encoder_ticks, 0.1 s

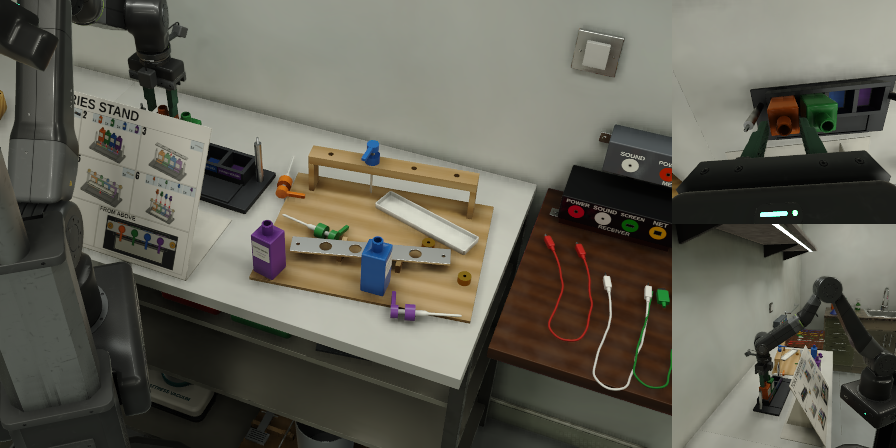R joints 19 47 77 0 56 21, 562 -242 981, 0 0 -100, -64 -76 0, 44. Torso joints 533. Base. Camera -1065 -189 2095, 71 -19 -67, -25 -97 1
2263,2579,2922,2045,2691,2291,44,533,0,0,2048

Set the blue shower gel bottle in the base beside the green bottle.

2263,2555,2912,2045,2724,2291,44,533,0,0,2048
